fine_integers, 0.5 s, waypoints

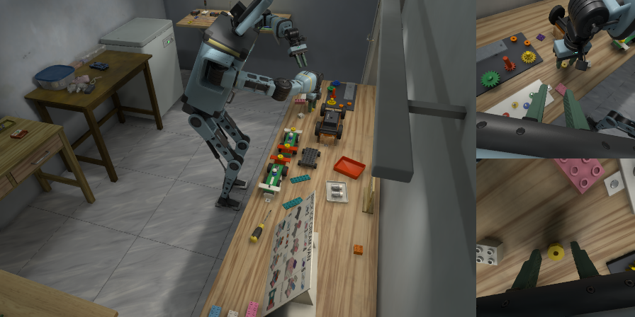R 537 74 19, 0 0 -100, 38 93 0, 48. L 450 245 219, 44 -54 -72, -79 -62 -1, 27. Base. Camera 554 -1750 1127, -21 74 -64, 97 23 -4
53711,7424,1902,-6066,-30792,25,4788,45033,24456,21882,23841,-11659,9703,2733,0,0,0

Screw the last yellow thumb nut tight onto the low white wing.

53740,7472,1803,-6061,-30805,-8,1888,45025,24437,21899,23822,-11668,9700,2733,1,-3,1
